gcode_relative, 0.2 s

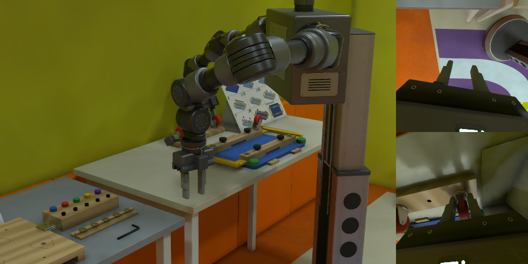R 239 -720 45, -27 29 -92, -73 -69 0, 27. L 450 361 143, 0 0 -100, -85 -53 0, 43. Base. Camera 602 1794 727, -11 -96 -28, -99 12 0

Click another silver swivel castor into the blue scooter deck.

T1 G91 G1 X0.1 Y-0.3 Z13.8 A0.0 B0.0 C0.0 S17.6
